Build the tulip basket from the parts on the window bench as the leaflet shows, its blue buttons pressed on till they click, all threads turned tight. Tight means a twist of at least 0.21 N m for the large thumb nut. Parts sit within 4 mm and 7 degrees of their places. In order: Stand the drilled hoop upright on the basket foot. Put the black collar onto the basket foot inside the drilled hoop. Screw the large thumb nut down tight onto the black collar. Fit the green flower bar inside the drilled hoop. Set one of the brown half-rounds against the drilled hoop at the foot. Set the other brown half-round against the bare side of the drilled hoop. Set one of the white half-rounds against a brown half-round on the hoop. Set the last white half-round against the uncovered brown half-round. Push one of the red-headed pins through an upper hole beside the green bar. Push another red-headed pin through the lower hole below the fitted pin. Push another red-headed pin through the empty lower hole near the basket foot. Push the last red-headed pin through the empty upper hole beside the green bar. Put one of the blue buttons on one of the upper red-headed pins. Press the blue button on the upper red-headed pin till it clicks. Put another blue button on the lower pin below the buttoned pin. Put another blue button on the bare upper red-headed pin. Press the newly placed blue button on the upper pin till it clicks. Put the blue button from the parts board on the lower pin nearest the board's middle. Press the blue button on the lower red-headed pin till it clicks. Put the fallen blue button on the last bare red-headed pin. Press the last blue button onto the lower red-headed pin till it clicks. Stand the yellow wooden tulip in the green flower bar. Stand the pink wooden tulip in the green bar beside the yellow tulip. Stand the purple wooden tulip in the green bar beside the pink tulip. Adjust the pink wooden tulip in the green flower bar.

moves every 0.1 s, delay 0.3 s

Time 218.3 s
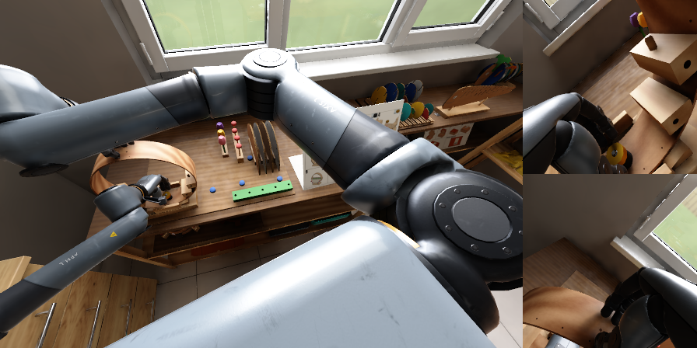C556 R411578325499600500476500597019t517530623i525565624m506565625r486565621e506538324 L413641327498600508518509402034t517478624i526428625m506428625r487460567e384577217 E475556

R500512501500499499500t500497500
hold
L498501502
Rt500503500i500499500m500499500 L498502503
Rt500507499i500497499m500498499
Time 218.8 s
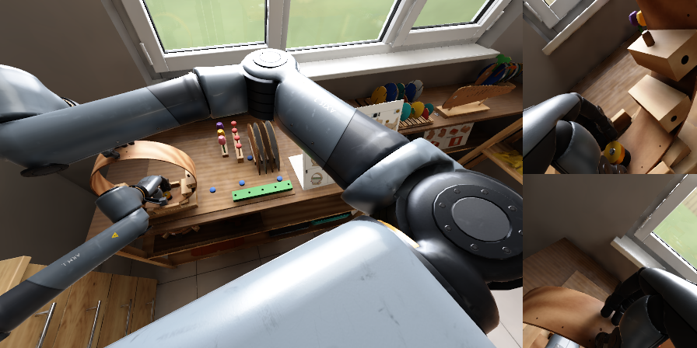C556 R411578325499600500476500597019t517529623i525565624m506565624r486565621e506538324 L413641327498600508518509402034t517478624i526428625m506428625r487460567e384577217 E475556

Rt501509498i500495499
hold
hold
L506501504t500498500m500501500
Rt500503500 L513501507t500494499i500502500m500503499r500500499
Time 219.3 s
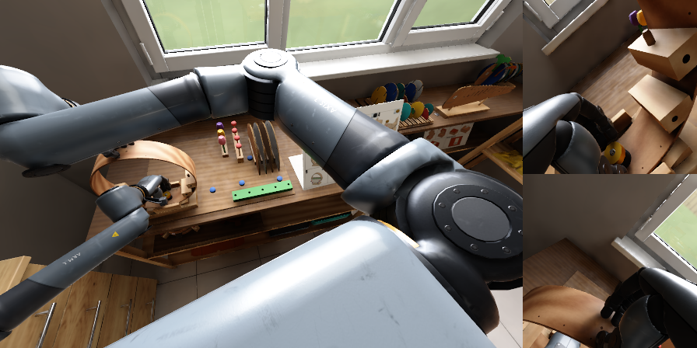C556 R411579325499600500475500597012t517533622i525562623m506563623r486565621e506538324 L413641327498600509518509402034t517478624i526428625m506428625r487460567e384577217 E475556

L512501508t500498500m500502500r500499500
Rt500502500i500501500 L503501506t500497500i500501500m500501500r500499500
Rt500500501i500501501m500501501 L480501500t500494499i500503500m500503500r500500499
Rt500499501i500502501 L463501494500500499500t500501500i500501500m500501500r500501500
Rt500497501 L469501489i500501500
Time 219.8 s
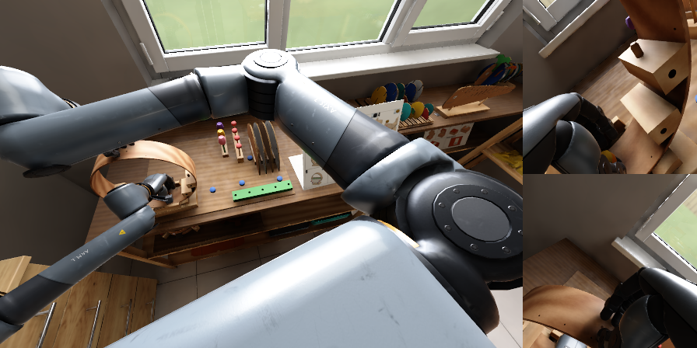C556 R411579325499600500475500597010t517534622i525560623m506562623r486565621e506538324 L417641329498600509518509402028t517475624i526430625m506430624r487459566e385580220 E475556

Ri500503501m500502501 L491501488r500500501
R500511502t499496501 L520502495e502504499
R502511502 L537501506e507514513
L531502514e507514518
Rt500495502 L508502515
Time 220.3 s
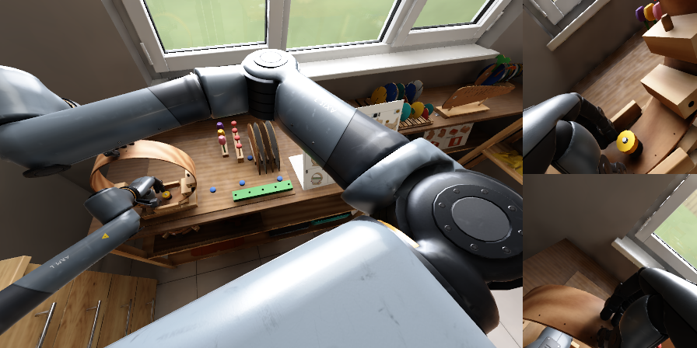C556 R411579325499600500475499597010t517535622i525560623m506562624r486565621e507538324 L409642324498600509518509402028t517476624i526430625m506432624r487460567e383576214 E475556

Ri500504501 L478501507
L461501496
L470501488
R499511501t499495501 L493501487t499497500
L521501495
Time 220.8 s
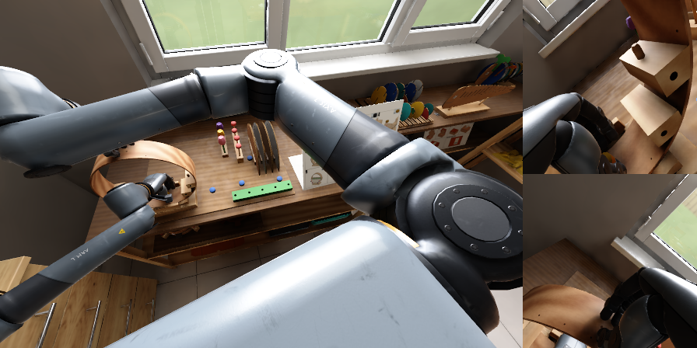C556 R411579325499600500475499597011t518535622i525561624m506563624r486565621e506538324 L412642328499600508518508402031t519478624i526431625m506431625r487460567e383576217 E475556

L536501506
R501511502 L531502514
L508502515
L479501507e495490502
L462501497
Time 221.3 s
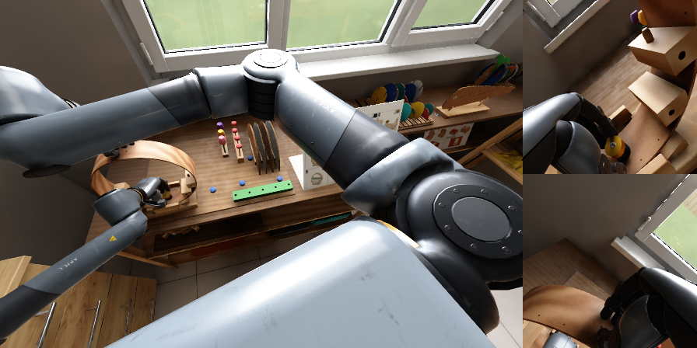C556 R411579325499600500476499597012t518534622i525561624m506563624r486565621e506538324 L417641326499600509518509402030t517475624i526430625m506428625r487460567e385580218 E475556

L471500489
R500511501 L493501487
L521501495
L535501505
L519502508
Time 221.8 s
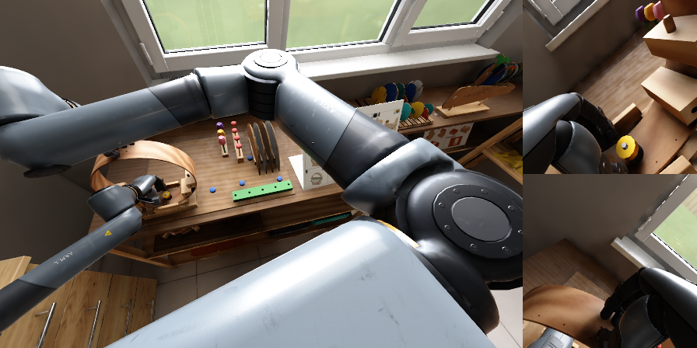C556 R411579325499600500475499597012t518534622i525562624m506563624r486565621e507538324 L408642326499600509518509402029t517476624i526431625m506431625r487460567e383575214 E475556

L493501507
R500511501 L486501504m500504499
hold
hold
Lm500499500
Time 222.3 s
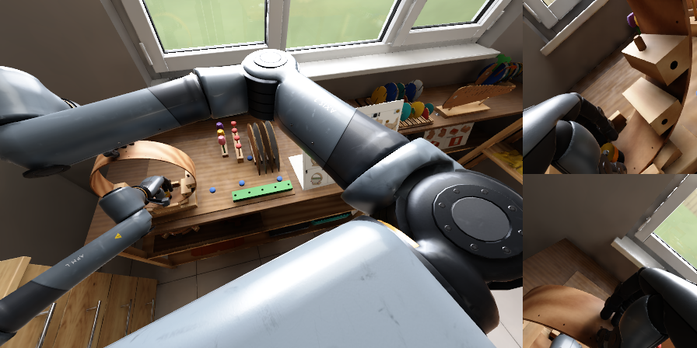C556 R411579325499600500475499597012t518534622i525561624m506563624r486565621e506538324 L413642327498600509518509402028t517476624i526431625m506431625r487460567e384578217 E475556

hold
hold
hold
hold
L500502501
hold
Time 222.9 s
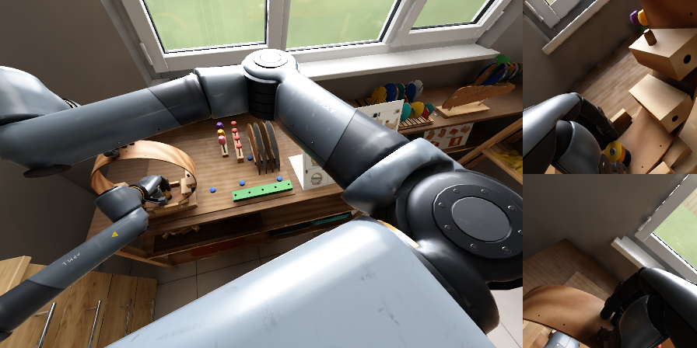C556 R411579325499600500475499597012t518534622i525561624m506563624r486565621e506538324 L413642327499600509518509402028t517476624i526431625m506430625r487460567e384578217 E475556

L499502501
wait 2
L499502501500494500500t500501500i500499500m500499500
L499502502500487500500e505509504
L500501502500482500500
L500501502500479501500
L500501502499481501500
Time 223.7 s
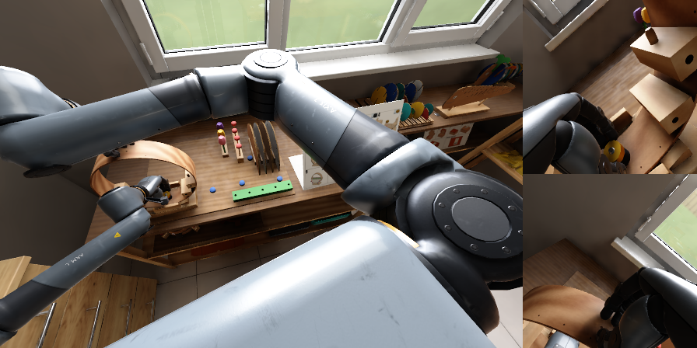C556 R411579325499600500475499597012t518534622i525561624m506563624r486565621e506538324 L413642327498600508527509404030t517476624i526430625m506430625r487460567e385580217 E475556

L499501502499485500500
L499501502500491500500
hold
hold
Lt500495500i500503500m500503500
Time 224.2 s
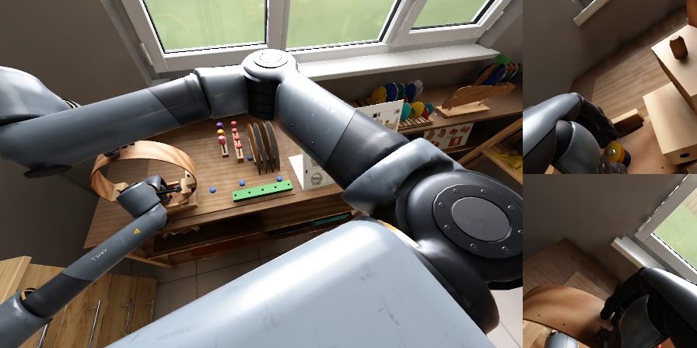C556 R411579325499600500475499597012t518534622i525561624m506563624r486565621e506538324 L413642327495600507555509417030t517477624i526430625m506430625r487460567e390587221 E475556

Lt500493500i499508500m500508500
Lt500498499i499508500m500508500
Lt501491498i500501499m500501499r500500499
Lt502480494i500504498m500503497r500500497
Lt503469489i499510496m500508495
L498501502500502500500t503469488i499512496m500509496r500500497
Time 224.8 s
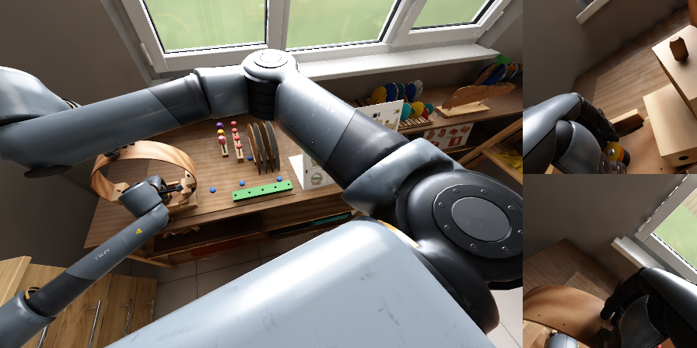C556 R411579325499600500475499597012t518534622i525561624m506563624r486565621e506538324 L413642327495600507555509417022t517475624i525436625m506437625r487460567e390587221 E475556

L497500502500511500500t504469488i499515495m500511496r500500497
L497500503500521500500r500500497
L497500503500526500500r500500497
L497500503500527499500m500509496r500500497e486475495
L497500503501527499500
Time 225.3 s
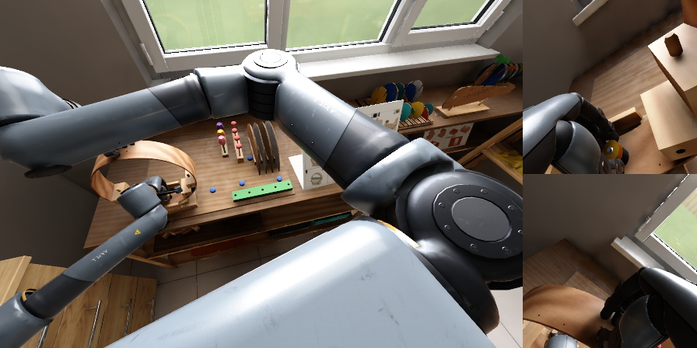C556 R411579325499600501475499597012t518534622i525562624m506563624r486565621e506538324 L413643327496600507545508411018t517471623i525435624m506438623r487460562e387584219 E475556

L497500503501527500500r500499498
L497500504500527500500
L497499504500525499500
L497499504501516499500t499469488i499515495r500499499
hold
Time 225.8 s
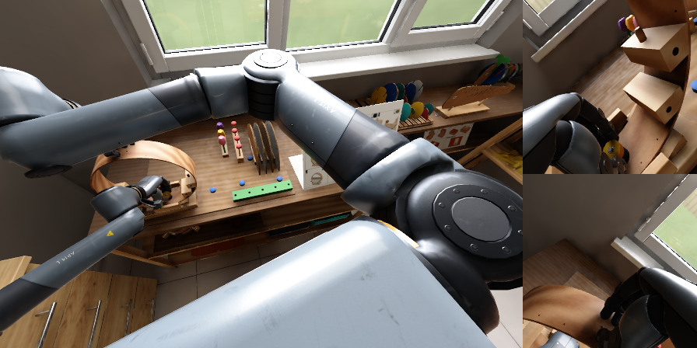C556 R411579325499600501476499597012t518534622i525562624m506563624r486565621e506538324 L413643327500600508497508400017t520471623i525435624m506439622r487459558e381571218 E475556

hold
Lt496470488r500499499
hold
hold
Lt497484495i499508498m500504498
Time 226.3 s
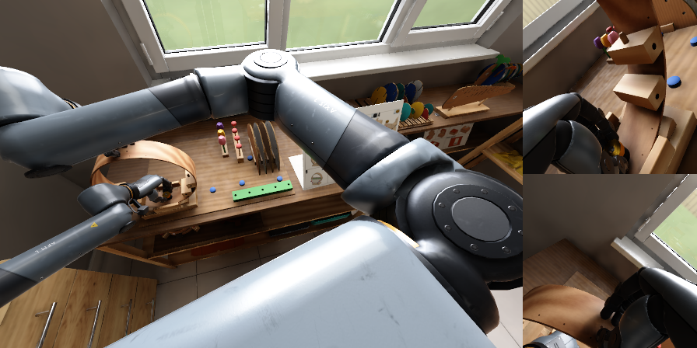C556 R411579325499600501476499597012t518534622i525562624m506563624r486565621e506538324 L413643327502600508479508403017t521470623i525435624m506439622r487458557e380566220 E475556

Lt501500500i500501500m500501500
Lt500501500i500499500m500499500
Lt500501500i500498500m500498500
Lt499500500i500498500m500497500
Lt499500499i500497500m500497500
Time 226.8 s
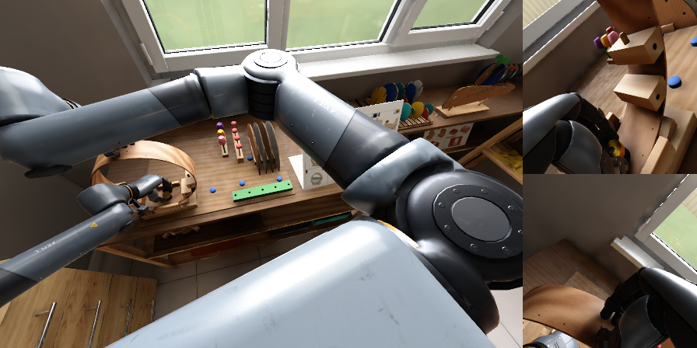C556 R411579325499600501476499597012t518534622i525562624m506563624r486565621e506538324 L412642327502600508479508403020t522473624i525434625m506439623r486457556e380566220 E475556

R500511501 Lt497505499i501495500m500493501r500502504
L499501501t495505499i500496500m500493501r500501505
Lt494504499m500494501r500501505
Lt497501500m500497501r500501506
Lt499499500
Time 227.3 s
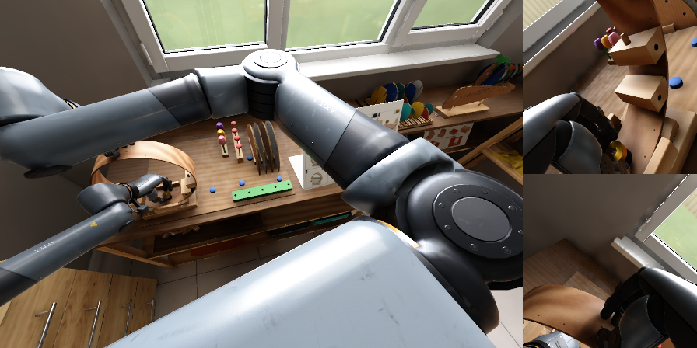C556 R411579325499600501475499597012t518534622i525562624m506563624r486565621e506538324 L412642328502600509479509403032t519478623i526429625m506432623r487459560e380566220 E475556

Lm500499501r500501504
hold
hold
L499501501500495500500t500499500i500501500m500501500
L499501501500490500500t501492499i500504499m500504498r500500499
L500502501500485500500t500499500i500501500m500501499r500499500
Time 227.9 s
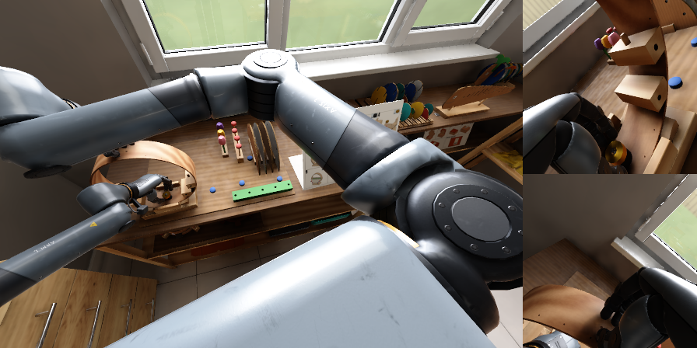C556 R411579325499600501476499597012t518534622i525562624m506563624r486565621e506538324 L412642328502600509479509403034t516479623i526428625m506428625r487460566e380566220 E475556

L500502501500482500500t501492499i500504500m500504499r500500499e506517495
L501501501500480500500t500502501i500499501m500499501r500500501
L501501502499479500500
L500501502499479500500i500498500
L500502501500479501500
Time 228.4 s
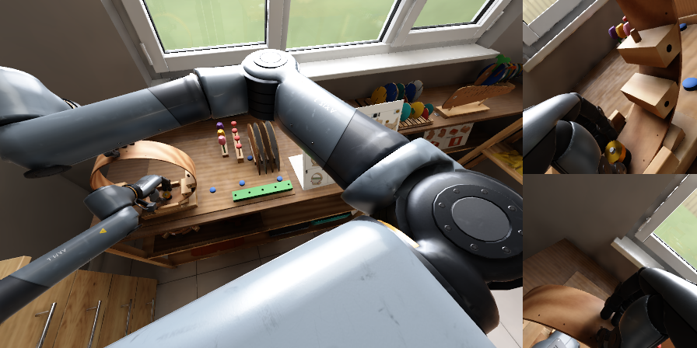C556 R411579325499600501476499597012t518534622i525562624m506563624r486565621e506538324 L412642327500600509503509400026t517474623i526431624m506431623r487460566e383574217 E475556

L500502501500480501500
L500501501500481500500
L500502501499484500500
L500502501499488500500
L499501501500493501500
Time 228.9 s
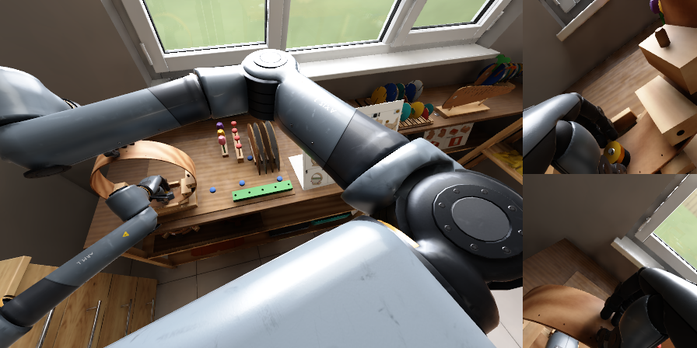C556 R411579325499600501476499597012t518534622i525562624m506563624r486565621e506538324 L412642328497600508542509410031t517477624i526429625m506430624r487460567e388585219 E475556

L499501501
hold
hold
Lt500493500i499505500m500505500
Lt500488500i499511500m500511500
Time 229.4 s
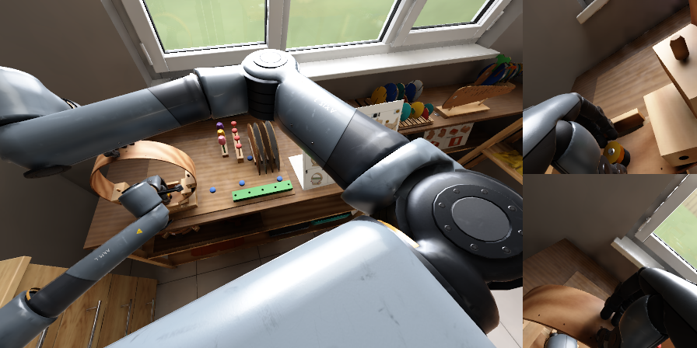C556 R411579325499600501476499597012t518534622i525562624m506563624r486565621e506538324 L413642327495600508555509417031t517477624i526429625m506430624r487460567e390588221 E475556

Lt500495499i500502500m500501500r500500499
Lt502486496i500503499m500502498r500500497
Lt503475490i500507496m500506495
Lt504469488i499512496m500511495r500500497
L497500503500506500500i499511496r500500497
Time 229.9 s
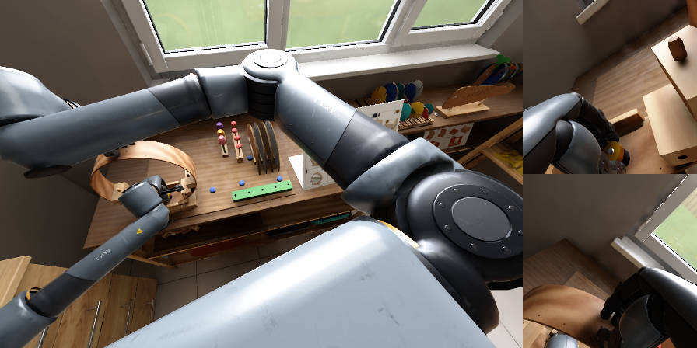C556 R411579325499600501476499597012t518534622i525562624m506563624r486565621e506538324 L413642327495600507555509417022t516473624i525435625m506435624r487460566e390588221 E475556

L497500503500517500500t503470489i499514496m500512496r500500497e489484494
R500511501 L496500503500524500500t503470488r500500497
L496500503500526499500r500500497
L497500503501527499500t500469487
L498500504501528499500m500508496r500499498
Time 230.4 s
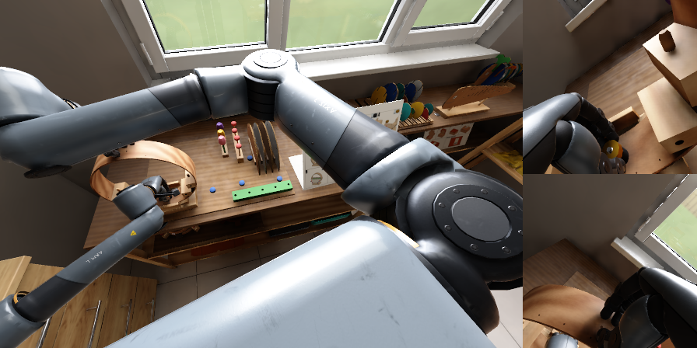C556 R411579325499600501476499597012t518534622i525562624m506563624r486565621e506538324 L413643327496600508537508407018t519471623i525436624m506438623r487460561e387583219 E475556

L499500504500528499500
L500499504500528500500i499516494m500505497r500499498
L500499504501521500500
R500511501 L500499504501511499500
R500511501499500499500 Lt501471488m500504498r500499499
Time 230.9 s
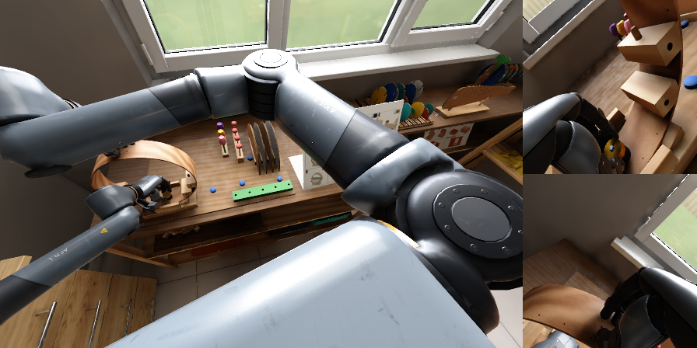C556 R411579325499600501476499597012t518534622i525562624m506563624r486565621e506538324 L412643327501600507488507401016t517470623i525434625m506441622r487459558e381569219 E475556

hold
hold
L501499504501501500500t500485495i499509497m500502499
Lt500499500i500501500m500501500r500501500
Lt500501500i500499500m500499500
Lt500501500i500498500m500498500
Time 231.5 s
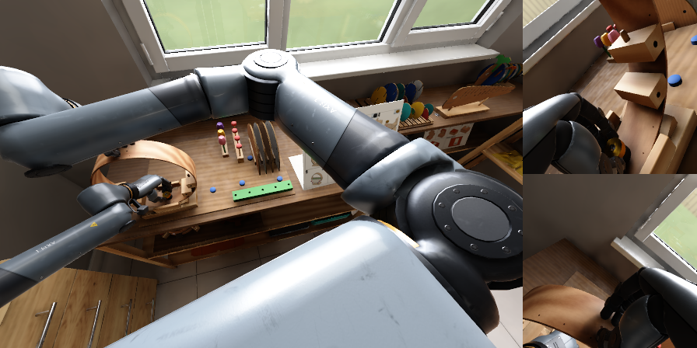C556 R411579325499600501476499597012t518534622i525562624m506563624r486565621e506538324 L412643327502600508479508402016t518470623i525433624m506441622r486457556e380567220 E475556

Lt500500499i500497500m500497500
R500511501 L499500502t500500499i500497500m500497500
Lt499504499i500495500m500492501r500501504
R500511501 Lt498504500i500498500m500492502r500500506
Lt498504500m500493502r500500507
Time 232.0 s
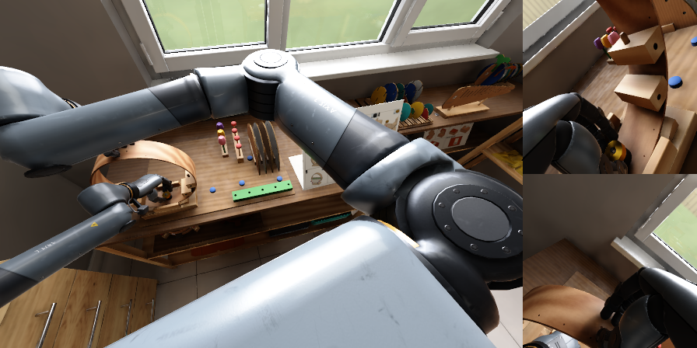C556 R411579325499600500476499597012t518534622i525562624m506563624r486565621e506538324 L412642328502600509479509403024t519475623i526431624m506438622r487458556e380566220 E475556

Lt499501500r500501506
L499502500t500500501m500498501r500501504
hold
L499501501r500500501
Lr500500501
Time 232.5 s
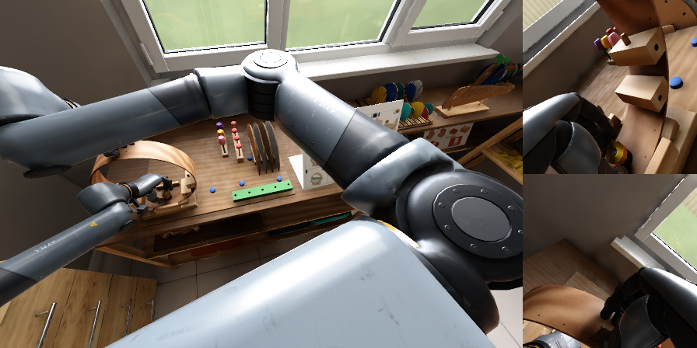C556 R411579325499600500476499597012t518534622i525562624m506563624r486565621e506538324 L412642328502600509478509403034t517479623i526428624m506429624r487460565e380566220 E475556

hold
L499501501500497500500t500497499m500501500
L499501501500493500500t500492499i500502500m500503499r500500499
L500502501499488500500t500497500i500501500m500501500r500500501e504512496
L501502500499483500500t500494499i500503499m500503499r500500499
R500511501 L501502501500481500500t500503500i500500501m500499500r500500501
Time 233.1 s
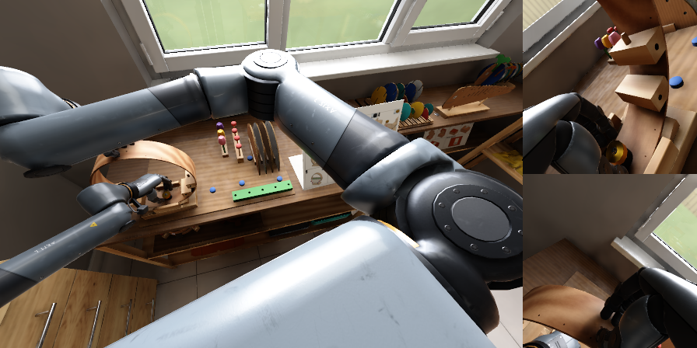C556 R411579325499600500476499597012t518534622i525562624m506563624r486565621e506538324 L412642328501600509482509402032t517477623i526428624m506429625r487460567e380568219 E475556

L501502502500480500500i500500501
L500502502500479500500t501504501m500498501
L500502501500478500500
L500502501500479500500t500499500e509517506
L500501501500480501500t500499500
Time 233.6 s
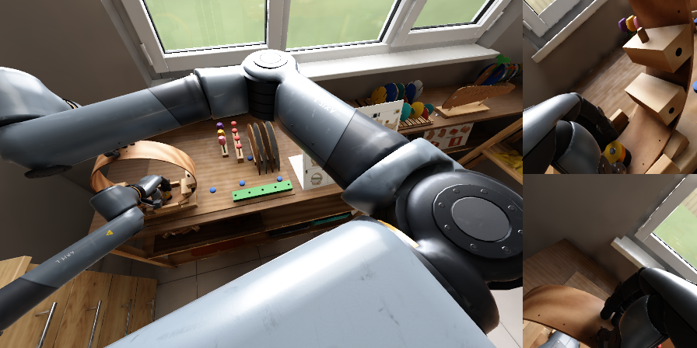C556 R411579325499600500476499597012t518534622i525562624m506563624r486565621e506538324 L413642328499600508515509402031t517477623i526430625m506430624r487460567e385579217 E475556

L500501501499483501500
L500502501499486500500
L500502501500490500500
hold
hold
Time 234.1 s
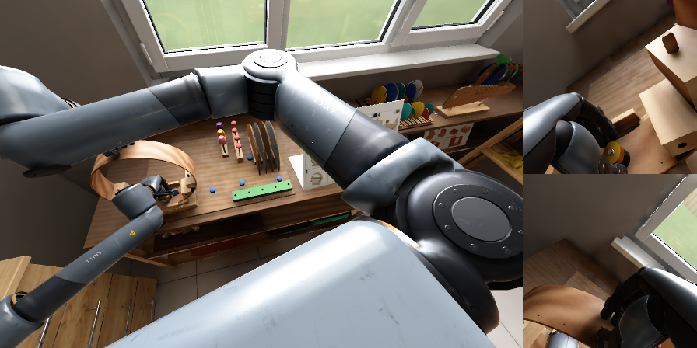C556 R411579325499600500476499597012t518534622i525562624m506563624r486565621e506538324 L413642327496600508550509414031t517477624i526430625m506429625r487460567e389587220 E475556

hold
Lt500496500i500505500m500503500
Lt500491500i499507500m500509500
Lt500489500i499507500m500511500
Lt500500499i499507500m500506500
Lt501493498i500505499m500503499r500500499
